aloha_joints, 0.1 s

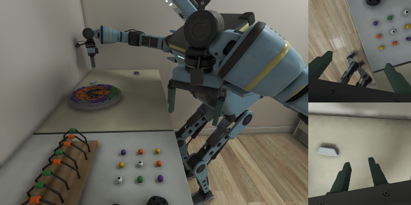R joints 127 60 -85 55 87 -98 -2, 567 -588 102, -1 0 -100, -7 -100 0, 37. L joints 122 73 -59 121 -73 116 -90, 392 363 201, 0 0 -100, 61 -79 0, 110. Torso joints 323. Base. Camera 636 670 439, -35 -81 -48, -92 39 1
[2.125, 1.267, -1.030, 2.114, -1.280, 2.019, -1.575, 1.00, 2.209, 1.052, -1.492, 0.953, 1.515, -1.710, -0.035, 0.34, 0.323, 0.000, 0.000, 0.000]

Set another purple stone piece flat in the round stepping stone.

[2.125, 1.266, -1.030, 2.114, -1.280, 2.019, -1.575, 1.00, 2.189, 1.077, -1.463, 1.036, 1.513, -1.719, 0.373, 0.34, 0.323, 0.000, 0.000, 0.000]
